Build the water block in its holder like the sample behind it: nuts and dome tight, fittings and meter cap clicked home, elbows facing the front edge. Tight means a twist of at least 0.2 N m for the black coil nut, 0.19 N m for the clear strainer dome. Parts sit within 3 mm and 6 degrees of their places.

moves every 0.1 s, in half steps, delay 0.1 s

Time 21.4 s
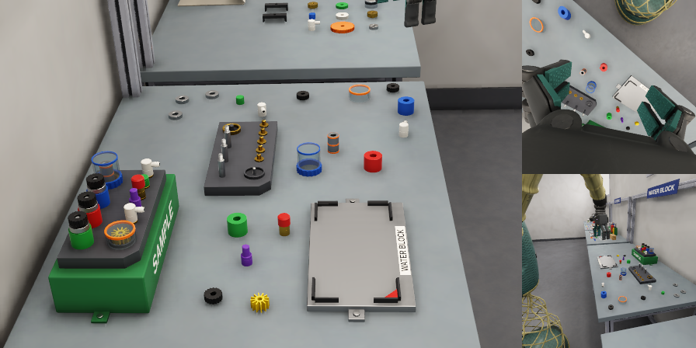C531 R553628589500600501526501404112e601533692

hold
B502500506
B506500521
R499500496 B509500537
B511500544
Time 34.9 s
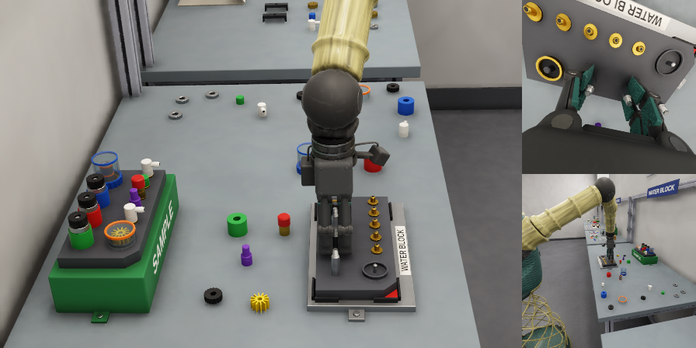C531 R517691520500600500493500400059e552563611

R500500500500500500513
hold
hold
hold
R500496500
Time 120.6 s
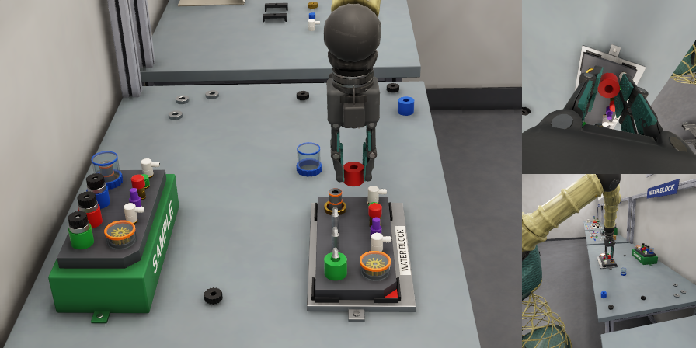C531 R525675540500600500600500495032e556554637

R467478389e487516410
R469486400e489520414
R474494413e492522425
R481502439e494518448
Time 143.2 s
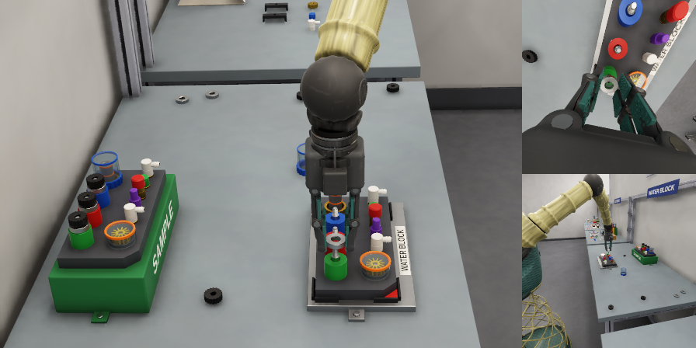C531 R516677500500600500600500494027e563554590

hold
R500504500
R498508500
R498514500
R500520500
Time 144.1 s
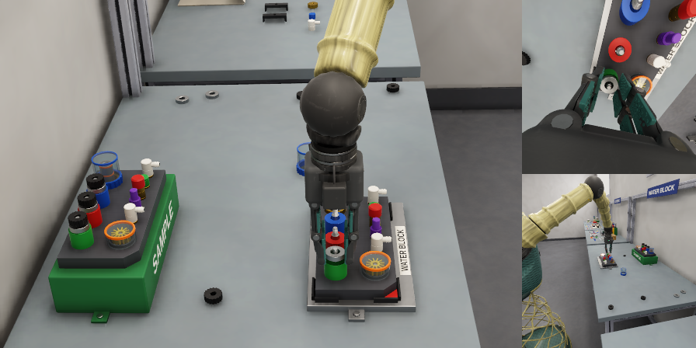C531 R516683500500600500600500494027e561558588

hold
hold
R500502500500500500510
R500502500500500500508
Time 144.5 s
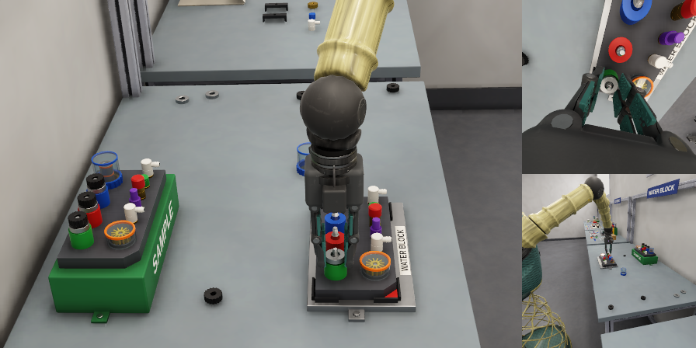C531 R516684500500600500600500494032e561558588

hold
R502498500
R502486500e498498508
R500468500
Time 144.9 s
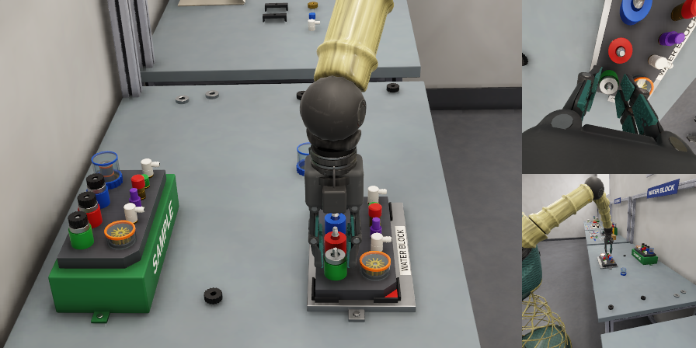C531 R516682500500600500600500494035e561558589

R496458511
R492462529
R482474560
R470482592
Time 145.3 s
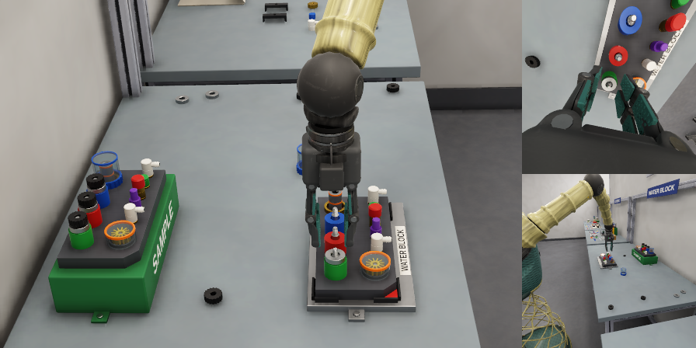C531 R513675509500600500600500494035e562552596

R463490613e488482591
R462494619e487488595
R462498619e490492592
R462500617e495494589
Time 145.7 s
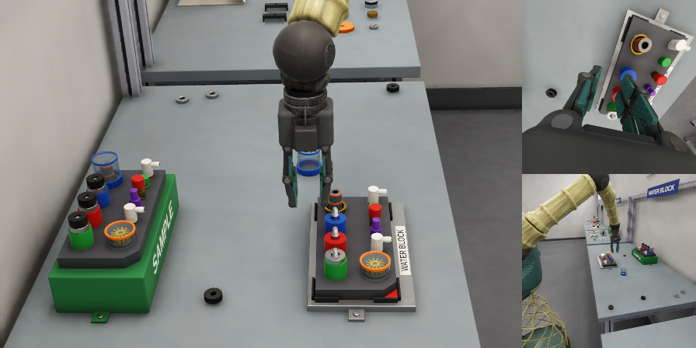C531 R504674535500600499600500494035e559549616

R464500617e497496589
R464502619e497500587
R462502619502500500513e499502586
R462504617e502506584
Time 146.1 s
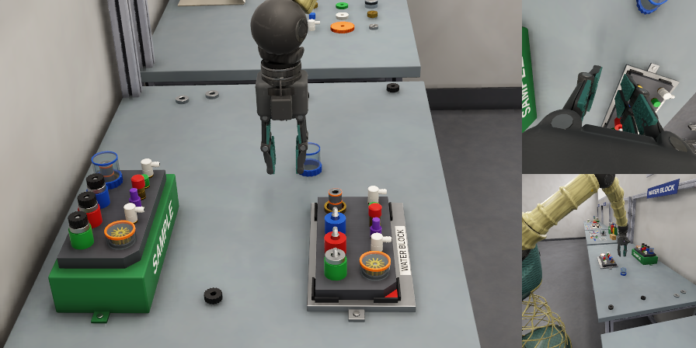C531 R497674558500600500600500494036e559549636

R462506617
R462506619
R462506619
R462506617e506520581
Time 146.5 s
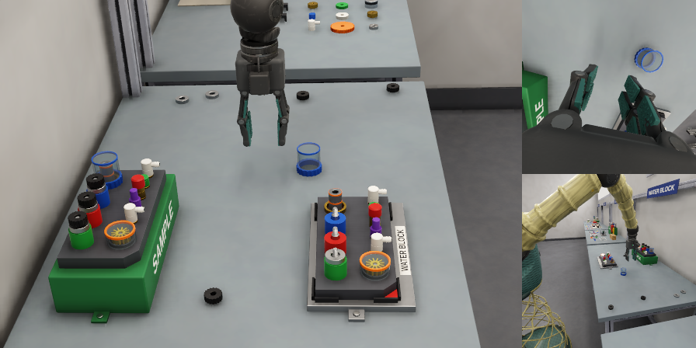C531 R489676584500600500600500494048e560551654

R463508615e508524581
R462508617
R462508617
R462508617
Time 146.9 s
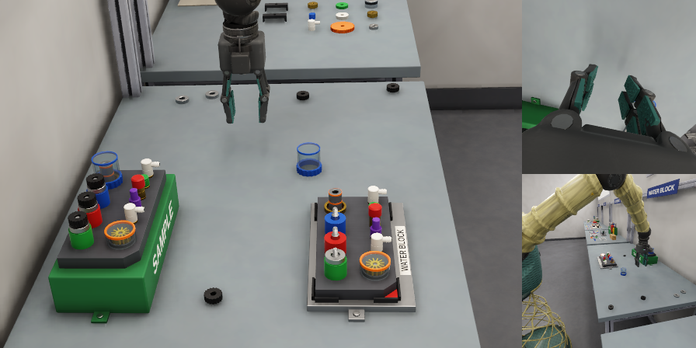C531 R480678610500600500600500494048e562557671

R462508617e511530567
R462512617e509534565
R462512617e509534557
R462512617e510536553
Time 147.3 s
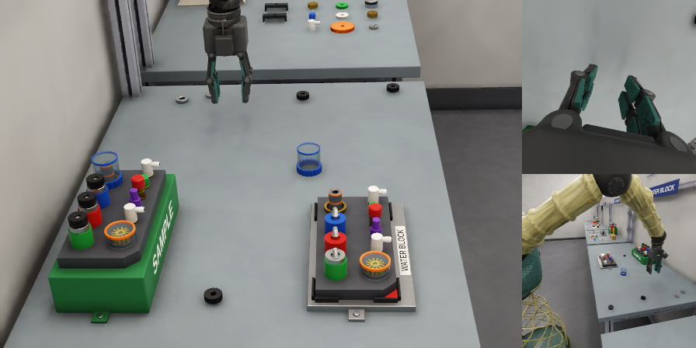C531 R472680636500600500600500494048e564564686

R462514617e509538549
R462516617e506538544
R464516609e503536535
R469516594e501534527
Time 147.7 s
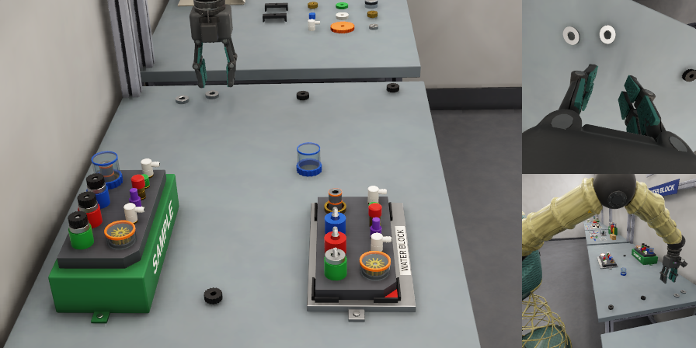C531 R462684665500600499600500494048e566573696

R478516571e498530518
R485514546
R493512523
R499512506
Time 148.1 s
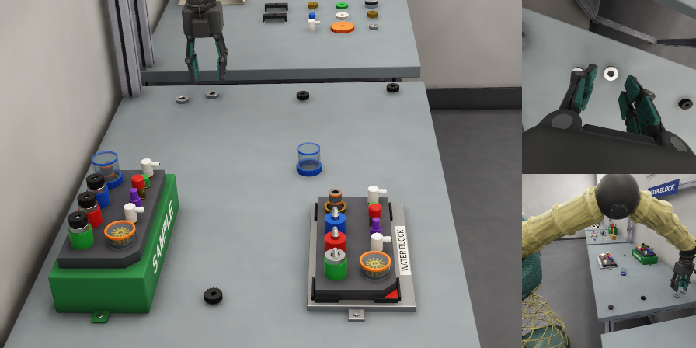C531 R459687674500600500600500494048e565578698

R500508498
hold
hold
R502498498
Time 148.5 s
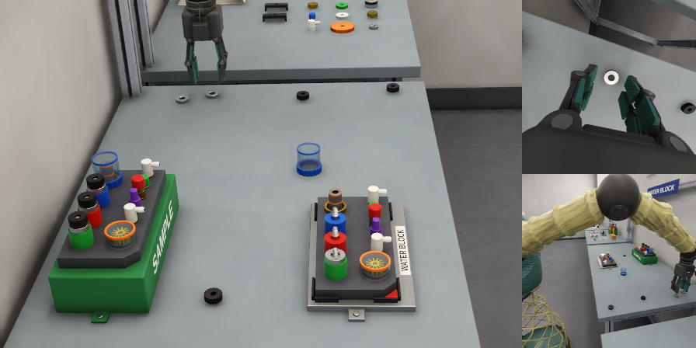C531 R459689674500600500600500494048e565578698

hold
hold
R505508497500500500493
R511516496
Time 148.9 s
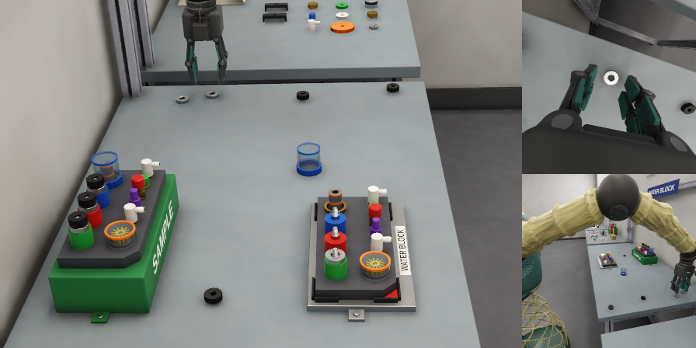C531 R460689674500600500600500494047e565579698

R509528498
R504534499
R502534498
R500524498
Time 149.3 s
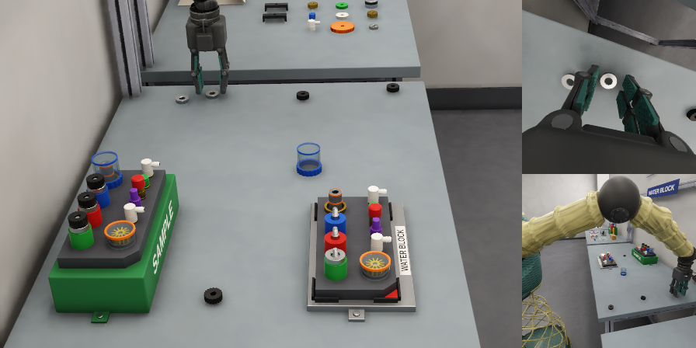C531 R461697674500600500600500494041e564581698

R500512498
R502504498500500500483
R502500498500498500500
hold
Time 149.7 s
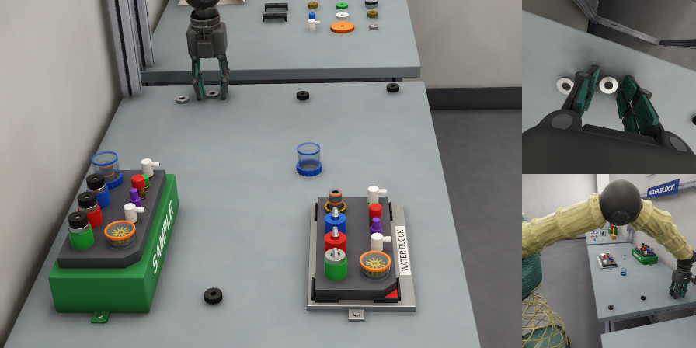C531 R461699674500600500600500494027e563582697

hold
hold
R500498498500498500496
hold
hold
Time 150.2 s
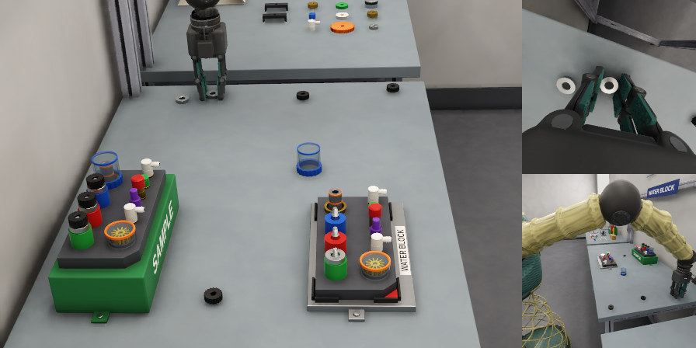C531 R461699674500600500600500495027e563582698

hold
hold
R502498498
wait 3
R507482483
R514466462
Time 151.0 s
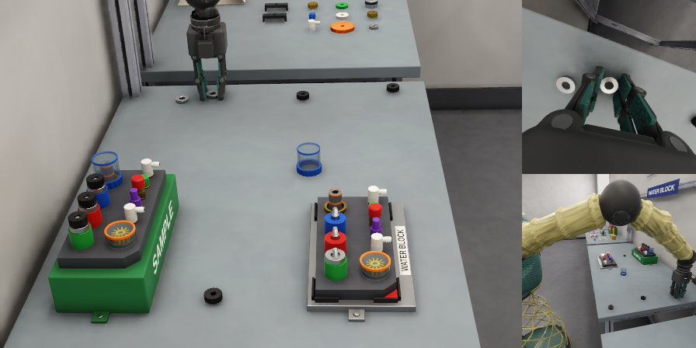C531 R461698672500600500600500495027e563581698

R524458429e509462487
R536462399e504458478
R542466382e499456465
R543470378500502500500e496456456
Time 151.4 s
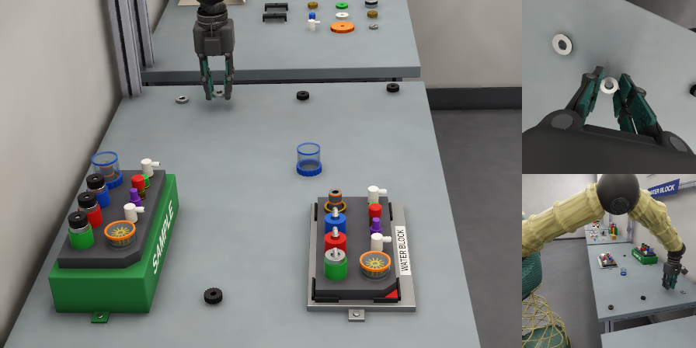C531 R468690654500600500600500495027e564571692

R543474376e495460454
R545476378e491464451
R542478382e492466447
R539482385e491468441
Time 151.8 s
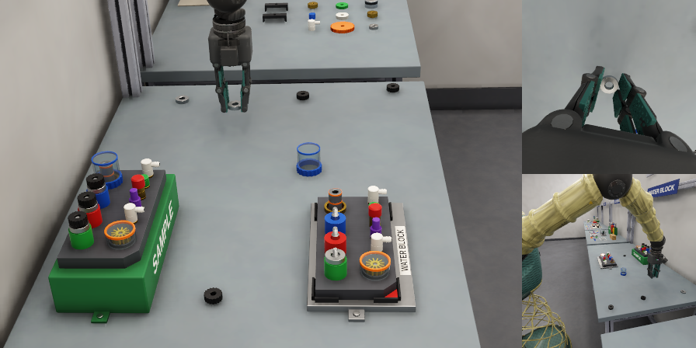C531 R477685627499600501600501495027e563562681

R539484385e490468437
R542480380e491468433
R545478376e492470429
R544482380e492474427
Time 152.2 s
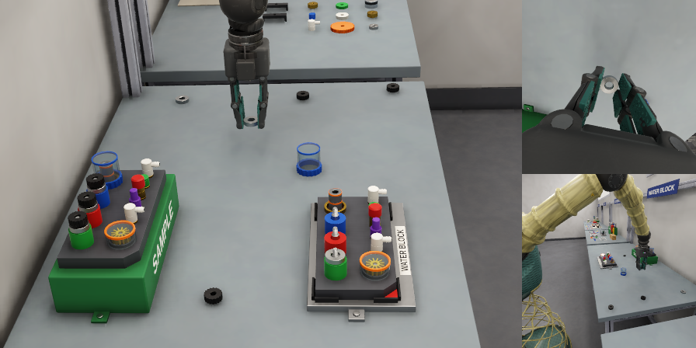C531 R486681601499600501600501495027e561555665

R542484382e492476425
R540484382e493480423
R542484380e496482420
R542486380e496486418
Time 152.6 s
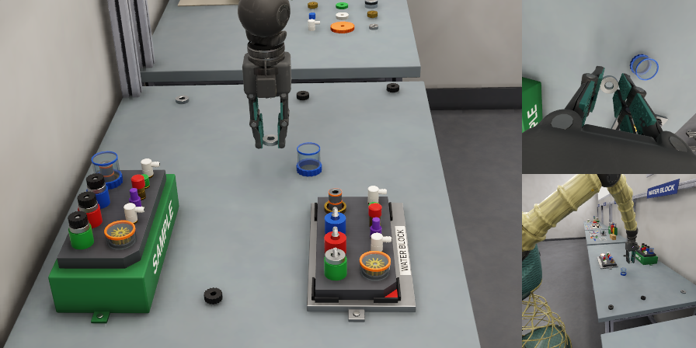C531 R496678575499600500600501494027e560550648

R542488382e498488416
R542488380e501490414
R542488380e501494414
R542488382
